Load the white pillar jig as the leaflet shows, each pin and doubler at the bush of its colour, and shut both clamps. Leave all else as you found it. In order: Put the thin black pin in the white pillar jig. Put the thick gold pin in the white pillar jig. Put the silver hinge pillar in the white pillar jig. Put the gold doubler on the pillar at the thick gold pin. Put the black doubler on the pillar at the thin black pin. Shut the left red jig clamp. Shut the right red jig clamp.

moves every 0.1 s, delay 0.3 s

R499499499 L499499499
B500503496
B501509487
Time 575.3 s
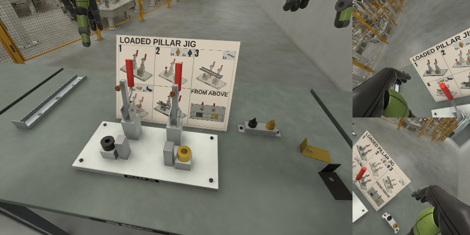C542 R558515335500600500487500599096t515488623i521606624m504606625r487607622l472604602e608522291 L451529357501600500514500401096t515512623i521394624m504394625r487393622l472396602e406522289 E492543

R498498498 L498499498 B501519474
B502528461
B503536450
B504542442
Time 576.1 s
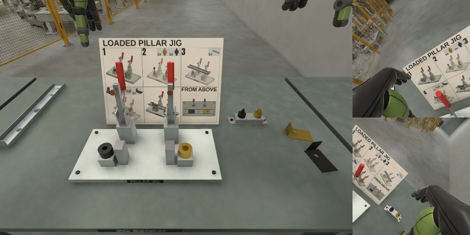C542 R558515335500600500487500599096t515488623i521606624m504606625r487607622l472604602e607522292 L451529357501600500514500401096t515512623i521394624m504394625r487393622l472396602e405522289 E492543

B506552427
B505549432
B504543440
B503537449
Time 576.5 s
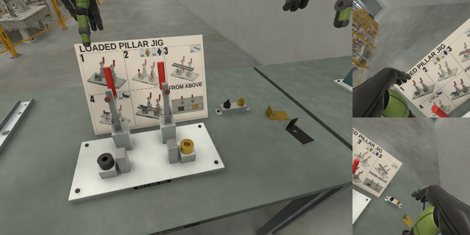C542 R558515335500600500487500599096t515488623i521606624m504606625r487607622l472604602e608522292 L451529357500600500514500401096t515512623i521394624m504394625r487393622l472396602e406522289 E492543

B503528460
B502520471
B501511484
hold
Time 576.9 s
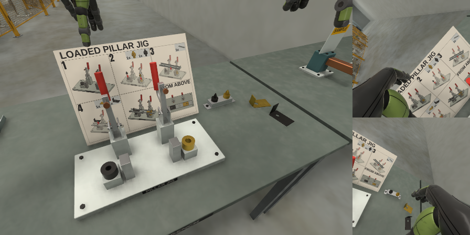C542 R558514335500600500487500599096t515488623i521606624m504606625r487607622l472604602e609522292 L451530357501600500514500401096t515512623i521394624m504394625r487393622l472396602e407522289 E492543

hold
hold
hold
hold
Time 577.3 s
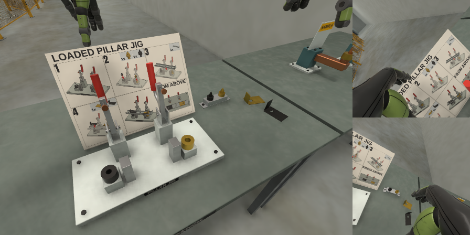C542 R558515335500600500487500599096t515488623i521606624m504606625r487607622l472604602e608522291 L451529357500600500514500401096t515512623i521394624m504394625r487393622l472396602e406521289 E492543

E501500
E516503
E542508
E567514
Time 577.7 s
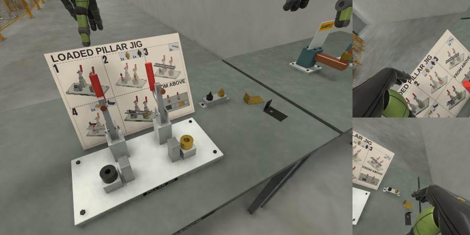C542 R558515335500600500487500599096t515488623i521606624m504606625r487607622l472604602e608522291 L452529357500600500514500401096t515512623i521394624m504394625r487393622l472396602e406521289 E492543

E575515
E561512
hold
hold
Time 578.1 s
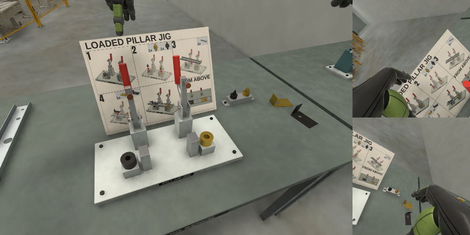C545 R580514319500600500510500600096t515488623i521606624m504606625r487607622l472604602e619521266 L482529366500600500491500400096t515512623i521394624m504394625r487393622l472396602e422521309 E506545

hold
hold
hold
hold
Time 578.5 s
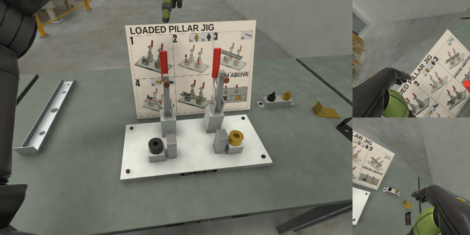C546 R591513309500600500522500598096t515488623i521606624m504606625r487607622l472604602e623521251 L499528367500600500479500402096t515512623i521394624m504394625r487393622l472396602e432520319 E513547

hold
E498501
E494502
E492502
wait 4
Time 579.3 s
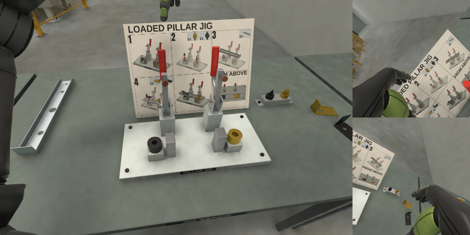C547 R589513311500600500520500598096t515488623i521606624m504606625r487607622l472604602e622521254 L495528367500600500481500402096t515512623i521394624m504394625r487393622l472396602e430520317 E511547

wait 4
Ri501500500r500495501
Rm501500500r500472499l501485506
Ri502500500m502500500r501440477l505454502
Rr502442452l507437477
Rr505467448l506453454
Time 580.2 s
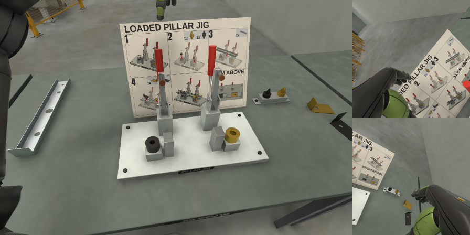C547 R588513312500600500519500598096t515488623i522605624m504606625r487597623l472601604e622521255 L495528367500600500482500402096t515512623i521394624m504394625r487393622l472396602e430520317 E511547

Rr503492468l504482458
Rr500500488l500499479
Rl501500496
Rl501500497
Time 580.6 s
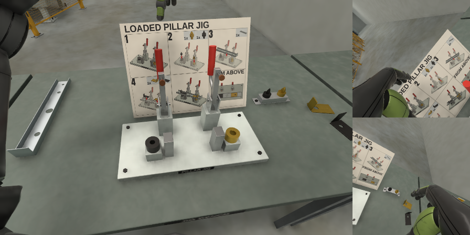C547 R588513312500600500519500598096t515488623i523606624m506606625r490540570l478538567e622521255 L495528367500600500482500402096t515512623i521394624m504394625r487393622l472396602e430520317 E511547

Rl501500498 Li501500500r500505501
Lm501500500r500528499l501515506
Rl500501499 Li502500500m502500500r501560478l505546502
Lr502559452l507563477
Lr504534448l506547454
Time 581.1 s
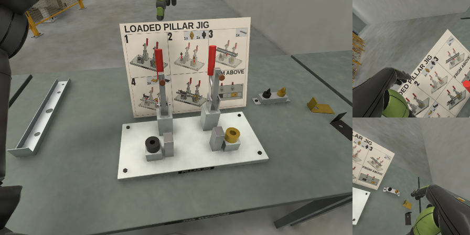C547 R588513312500600500519500598096t515488623i523606624m506606625r490540566l479538560e622521255 L495528367500600500482500402096t515512623i522395624m504394625r487396622l472396602e430520317 E511547

Lr502508467l504519458
Ll500500480
Lr500499497l501500496
R494499501500499503500t500501500i501499500m500499500 Lr500500499l501500498
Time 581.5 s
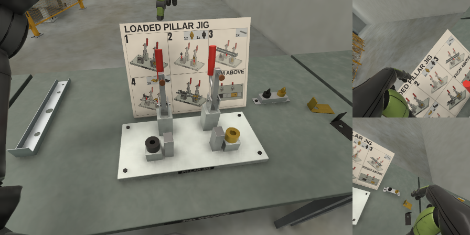C547 R588513312500600500519500598096t515488623i523606624m506606625r490540566l479539559e622521255 L495528367500600500482500402096t515512623i523394624m506394625r490460573l479463573e430520317 E511547

R481500506501497511500e500499499 Lr500500499
R466501511502496520500t500502501i500497501e501500497
R453498512501496529500i500499501m500498500e501505503
R445494511498495536500t500503501i500498501m500496500 Ll500499499
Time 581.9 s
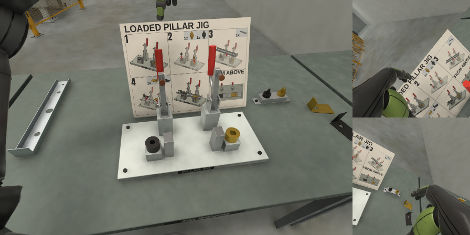C547 R586513313496600501518500598096t515488623i524605624m506606625r490540566l479539559e622521255 L495528367500600500482500402096t515512623i523394624m506394625r490460567l479462562e430520317 E511547

R445488508495496540500 L499499499
R449483505493498541500t500504501m500499500
R456477502490499540500t500510502i500498500m500497500r500500499l500500499
R462473500488499539500t500503500i500498500l500500501
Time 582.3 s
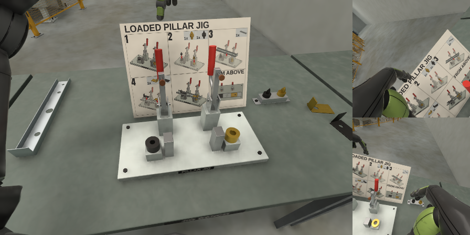C547 R564512318452588498509508599096t515491624i524602625m506603625r490540566l479539559e622524258 L495528367500600500482500402096t515512623i523394624m506394625r490460566l479461560e430520317 E511547

R469469500486500539500i500499499
R476467501483500538500t500499499m500497500l500500501e500512507
R483466504481500537500r500500501e500511506
R490466506480501536500t500502500i500504498m500497500
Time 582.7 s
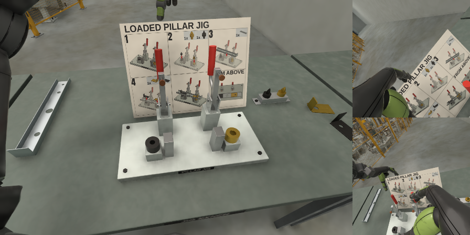C547 R545500319412545486498526597086t515497625i524596627m506600625r490540566l479539559e621530263 L495528367500600500482500402096t515512623i523394624m506394625r490460566l479461560e430520317 E511547

R496466509480501534500i500504498
R502467511479500534500t500509501m500496500r500500499l500500499
R508470514478500533500t500502500i501507498m501498500r500500499
R512473518477500532500i501498498
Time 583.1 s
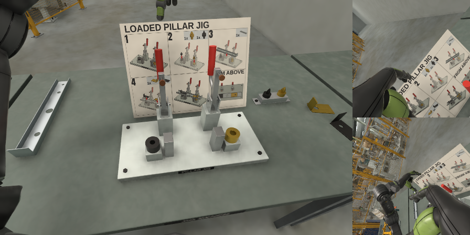C547 R538483321402487482478546586084t515497624i523595627m506597625r490540566l478539560e621535266 L495528367500600500482500402096t515512623i523394624m506394625r490460566l479461560e430520317 E511547

R516476521476500532500t500509500i500501500m500494500r500500499l501500499
R520480523476499532500t500501500i500505499m500498500r500500501l501500500
R524485526475499532500i500501499m500498500
R526490528475499532500t500498500i500493499m500499500
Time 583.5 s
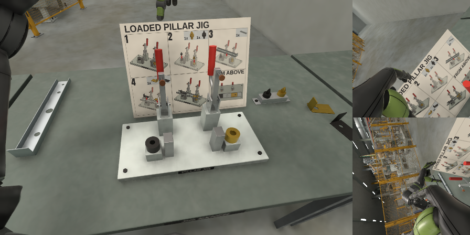C547 R544469329422437496452556568079t515501625i524595627m507594625r490540565l478539559e621539268 L495528367500600500482500402096t515512623i523394624m506394625r490460566l479461560e430520317 E511547

R529496530475500531500i500494499m500499500
R530502531475500531500t500502500i500497498m500498500
R531507532475499531500t500503500i500506499m500497500
R531513532475499531500t500513500i500500501m500492500r500500498l500500499
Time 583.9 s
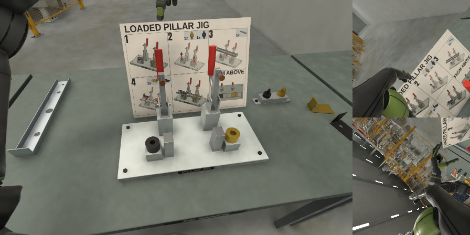C547 R556462342460412525425547546073t515503625i523592627m506591625r490540566l479539559e621541268 L495528367500600500482500402096t515512623i523394624m506394625r490460566l479461560e430520317 E511547

R530519532475500531500t500501500i500496500m500498500r499500500l500500501
R529526531474500531500i500497500m500499500
R529531529474500531500t500507499i500496499m500496499r500500499l500500499
R528536527475501531500t500501499m500499500r501500500l500499500
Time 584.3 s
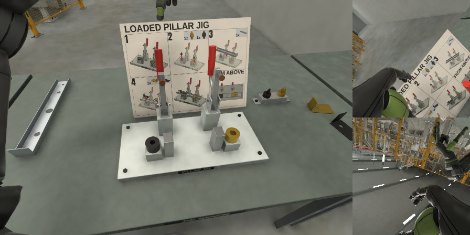C547 R572467358501419558407521532064t515511625i524594626m506585625r490540565l479539559e623540265 L495528367500600500482500402096t515512623i523394624m506394625r490460566l479461560e430520317 E511547

R525542525475502530500
R522546522475502530500t500497500i500496500m500501501r500500501l500500501e500492496
R518548518475503530500t500501500i500499500m500499500e499494498
R515552514475503529500t500508500i500498500m500496500r499500499l500501499
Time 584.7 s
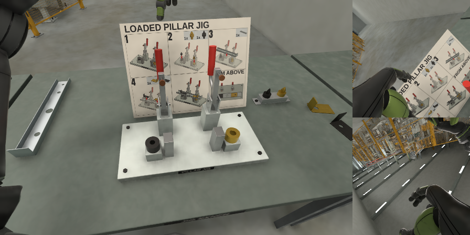C547 R586484373533456583406487530059t515512624i523588625m506583625r490540565l479539559e623535262 L495528367500600500482500402096t515512623i523394624m506394625r490460566l479461560e430520317 E511547

R512554509475504529500t500501500m500499500r499500500l501500500
R510555505475505528500t500507500i500495500m500496500r500500499l501500499
R505556501475506527500t500498500m500499500r500500501l500500501
R502556497475507527500t500504500i500499500m500498500r501500500l500500499e498498503
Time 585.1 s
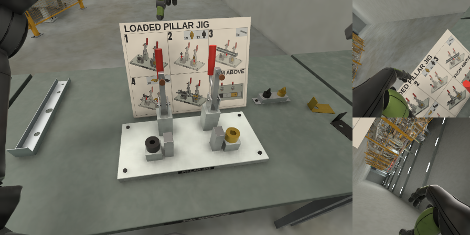C547 R595508381545508589419461544055t515514624i523586625m506582625r490540566l478539559e623533261 L495528367500600500482500402096t515512623i523394624m506394625r490460566l479461560e430520316 E511547

R499557492475507526500t500498500i500497500l500500501e499499502
R497555488474508525500t500501500i500499500
R494555483473509525500t500505500i500496500m500497500r500500499l500500499
R491552479473510524500t500501500i500499500m500499500r499500500l501500500
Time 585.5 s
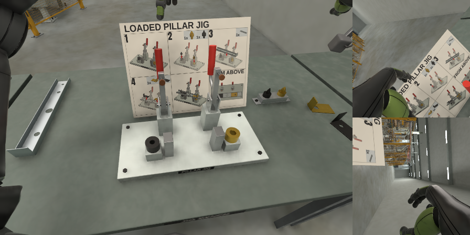C547 R598536381539557572444453568050t515516624i523583625m506580625r490540566l479539559e623532261 L495528367500600500482500402096t515512623i523394624m506394625r490460566l479461560e430520316 E511547

R489550474472510522500t500508499i500495500m500495499r499500499l500500499
R488545472473510520500t500499500i500499500m500499500r500500501l500500501e499504503
R488535473477509516500t500504500i500497500m500497500r500501500l500500499e499503503
R491522480483506511500t500496501m500500501r500500501l500500501e499502502
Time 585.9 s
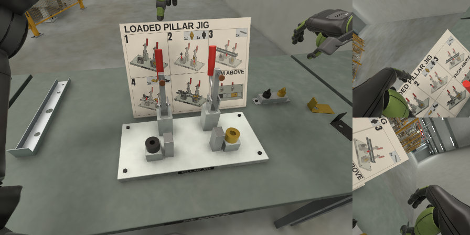C547 R594563371518591536471470591046t515518624i523579625m506578625r490540565l479539559e623536263 L495528367500600500482500402096t515512623i523394624m506394625r490460566l479461560e430520316 E511547

R495510489491503505500t500497500
Rt500497500m500501500
R498498500500500500500
R499498500
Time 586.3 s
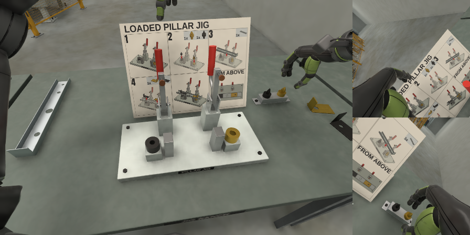C547 R590577360500600506486494599042t515520625i523576626m506576626r490540566l479539559e623536264 L495528367500600500482500402096t515512623i523394624m506394625r490460566l479461560e430520316 E511547

hold
hold
R499498499
R499498498
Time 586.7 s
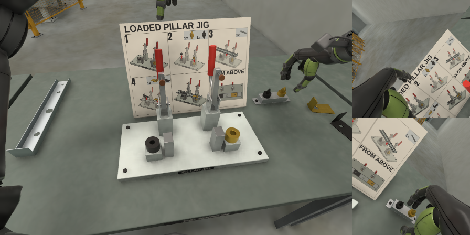C547 R589577360499600505486495599044t515518624i523576626m506576625r490540566l478539560e623536264 L495528367500600500482500402096t515512623i523394624m506394625r490460566l479461560e430520316 E511547

hold
R499498499
hold
R499499501
R497507514
R495517531
R494522539
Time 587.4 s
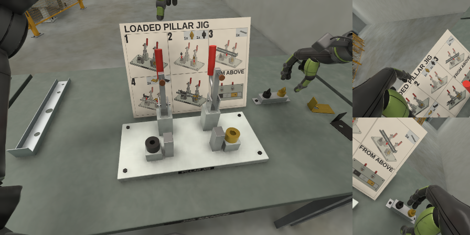C547 R589577360500600505486495599044t515518624i523576626m506576625r490540566l478539560e623536264 L495528367500600500482500402096t515512623i523394624m506394625r490460566l479461560e430520316 E511547

R494521537501500500500
R495513523
R498503507
hold
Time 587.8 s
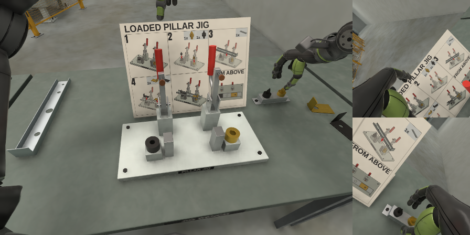C547 R588585374499600504486496599044t515518624i523576626m506576625r490540566l478539560e614540277 L495528367500600500482500402096t515512623i523394624m506394625r490460566l479461560e430520316 E511547

R500498498
R499500499
R499509499e499501502
R499520497
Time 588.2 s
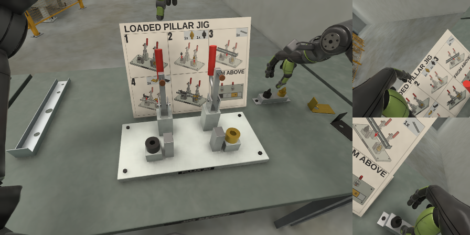C547 R587587378499600505486495599044t515518624i523576626m506576625r490540566l478539560e613541278 L495528367500600500482500402096t515512623i523394624m506394625r490460566l479461560e430520316 E511547

R499524496
R500522496
R499518497
R499514499
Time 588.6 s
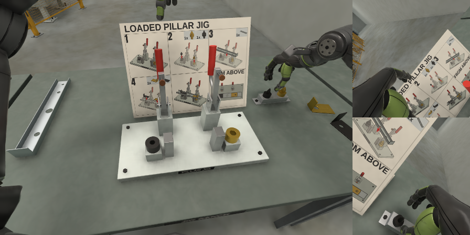C547 R587593377499600505486495599044t515518624i523576626m506576625r490540566l478539560e614543278 L495528367501600500482500402096t515512623i523394624m506394625r490460566l479461560e430520316 E511547

R499509499
R499503499
hold
hold
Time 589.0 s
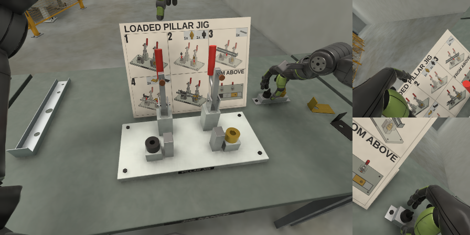C547 R587601376499600505486495599044t515518624i523576626m506576625r490540566l478539560e614546278 L495528367500600500482500402096t515512623i523394624m506394625r490460566l479461560e430520316 E511547

Rt500510500i500490500m500490500
Rt500512500i500488500m500488500
Rt500512500i500487500m500488500
Rt500509500i500494500m500494500
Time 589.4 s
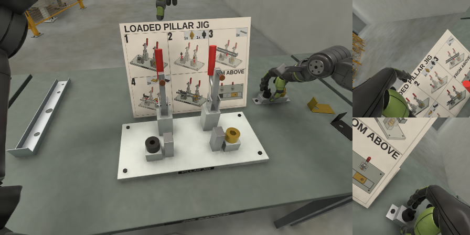C547 R587601376499600505486494599040t515519624i523574626m506575625r490540566l478539560e614547278 L495528367500600500482500402096t515512623i523394624m506394625r490460566l479461560e430520316 E511547

Rt500500499i500498499m500498499
Rt501507497i499496498m500496497r500501498l501500498
Rt501513495i499492497m500493496r500500497l501500497
Rt502517495i499491498m500492497r500500497
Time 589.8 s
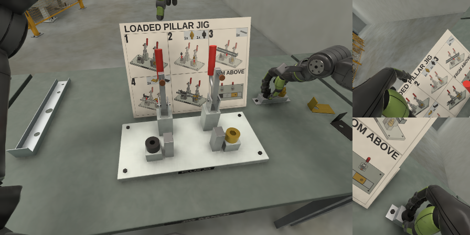C547 R587601376499600506486494599023t515528625i524565626m506566626r490540566l478539560e615546278 L495528367500600500482500402096t515512623i523394624m506394625r490460566l479461560e430520316 E511547

Rr500500497l501500497
Rt501515496r500500497
Rm499492497r500500497l501500498
Ri498491497r500500497l500500498
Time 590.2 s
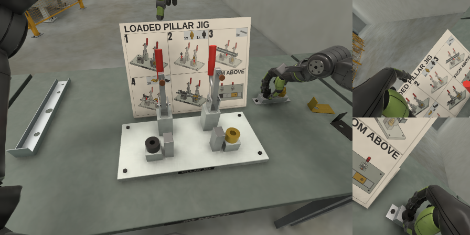C547 R587601376499600505486495599021t515529624i524564626m507566625r490540563l479539557e614547278 L495528367500600500482500402096t515512623i523394624m506394625r490460566l479461560e430520316 E511547

hold
Rr500501497l500500498
R499497499t501510497i499494498m500494498l500501498
R499493499m500495498
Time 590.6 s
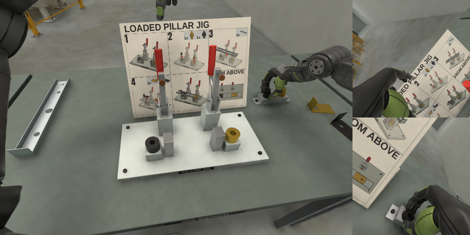C547 R587601376499600505486494599020t515529624i524564625m506565625r490540560l479539554e614547278 L495528367500600500482500402096t515512623i523394624m506394625r490460566l479461560e430520316 E511547

R499487499r500501498l500501499
R499481497l500501499
R497474493e501486497
R493472483t501511497r499502499l500501499
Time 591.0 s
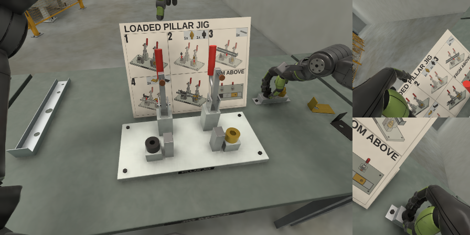C547 R587599376499600506486494599021t515529624i524564625m506565625r490541557l479540552e614546278 L494528367500600500482500402096t515512623i523394624m506394625r490460566l479461560e430520316 E511547

R486477464t502513497i499493498m500494498
R480484450t502515496i499492498m500493498
R477486445499500500500t502516496
R473486446e513491474
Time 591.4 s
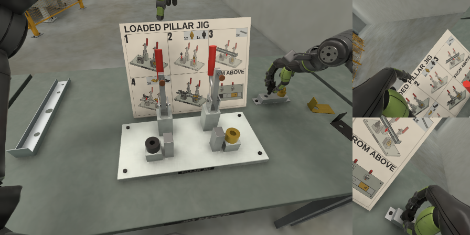C547 R584589368499600506486494599021t515529624i524564625m506565625r490543556l478542551e619540271 L495528367500600500482500402096t515512623i523394624m506394625r490460566l479461560e430520316 E511547

R467486452e507489482
R461486456
R456487461
R452487465
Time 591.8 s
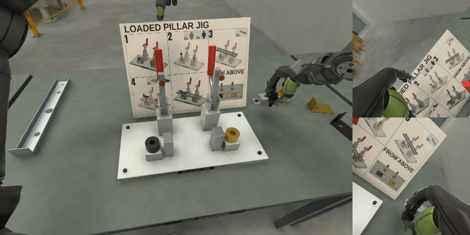C547 R572583346499600506486494599020t515529624i524564625m506565625r490543556l478542551e625536260 L495528367500600500482500402096t515512623i523394624m506394625r490460566l479461560e429520317 E511547

R449487469
R447487472499500499500e477476525
R446487475e471473529
R445488477e465475531
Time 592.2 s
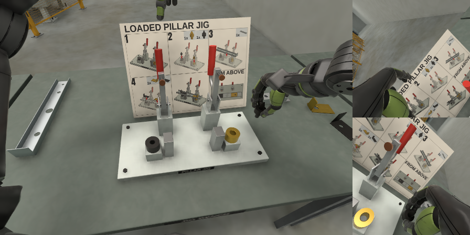C547 R552577330499600506486494599020t515529624i524564625m506565625r490543556l478542551e622531263 L495528367500600500482500402096t515512623i523394624m506394625r490460566l479461560e430520317 E511547

R445489479e460475531
R446490481e455476529
R446491482e451478527
R448494483e449482523
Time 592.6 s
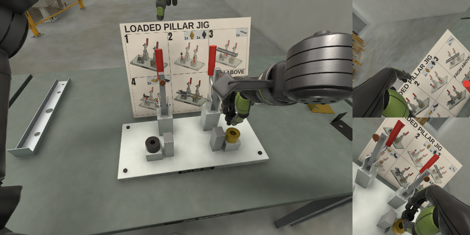C547 R528573320500600506486494599020t515529624i524564625m506565625r490543556l478542551e607519276 L495528367500600500482500402096t515512623i523394624m506394625r490460566l479461560e430520317 E511547

R449496486500500500500e447485520
R450502490i498491497m500492497e447491518
R454512497e450499517
R461518503
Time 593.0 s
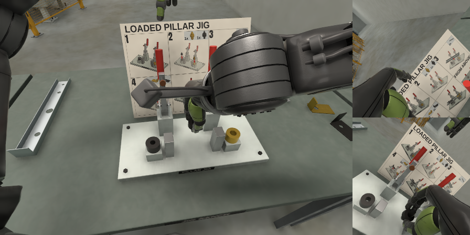C547 R504570313500600505486495599020t515529624i524564625m506565625r490543556l478542551e584510287 L495528367500600500482500402096t515512623i523394624m506394625r490460566l479461560e430520317 E511547

R471519506
R482515506
R493508502
R499501499
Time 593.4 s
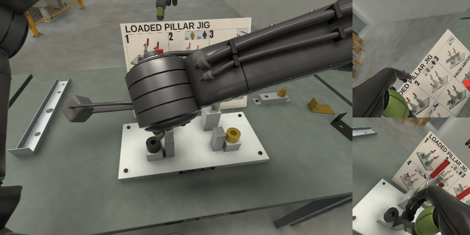C547 R487577314500600505486495599020t515529624i524564625m506565625r490543556l478542551e565512293 L495528367501600500482500402096t515512623i523394624m506394625r490460566l479461560e431520317 E511547

hold
hold
hold
hold
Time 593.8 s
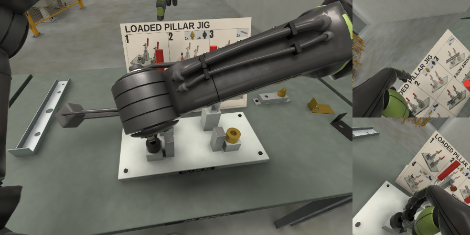C547 R485580315499600505486495599020t515529624i524564625m506565625r490543556l478542551e563513294 L495528367501600500482500402096t515512623i523394624m506394625r490460566l479461560e430520317 E511547

R502499499
hold
hold
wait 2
R500501498
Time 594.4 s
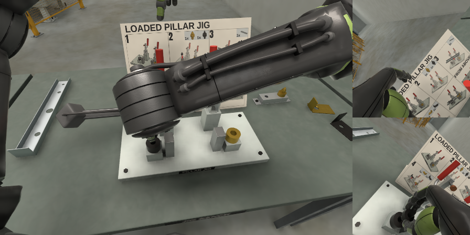C547 R485580315499600505486495599020t515529624i524564625m506565625r490543556l478542551e563513294 L495528367501600500482500402096t515512623i523394624m506394625r490460566l479461560e430520317 E511547

R499503497
R500504497
R500504498
R501504498
R501505498
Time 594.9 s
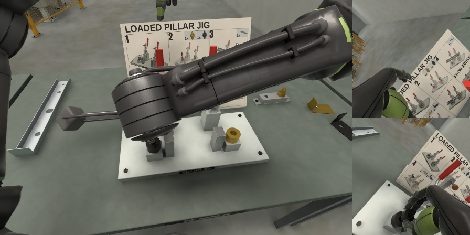C547 R484581314499600505486495599020t515529624i524564625m506565625r490543556l478542551e562514295 L495528367501600500482500402096t515512623i523394624m506394625r490460566l479461560e430520317 E511547

R501505499
R500505499500500499500
R500504498e498507504
R500504498e500510505
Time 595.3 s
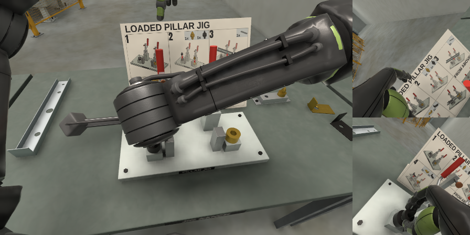C547 R484584314499600505486495599020t515529624i524564625m506565625r490543556l478542551e562515295 L495528367501600500482500402096t515512623i523394624m506394625r490460566l479461560e430520317 E511547

R501504499e502511505
R501504499e501510504
hold
hold
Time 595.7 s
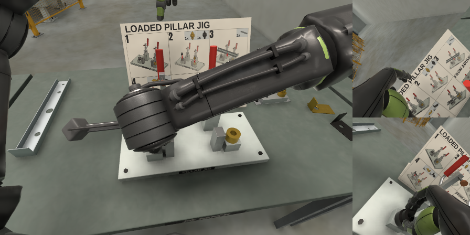C547 R484586314500600505486495599020t515529624i524564625m506565625r490543556l478542551e561519297 L495528367501600500482500402096t515512623i523394624m506394625r490460566l479461560e430520316 E511547

Rt501514496m500493498
R500499498t500507498i499496499m500497499
Rt500499500i500501500m500501500e501507503
Rt500498500i500502500m500502500
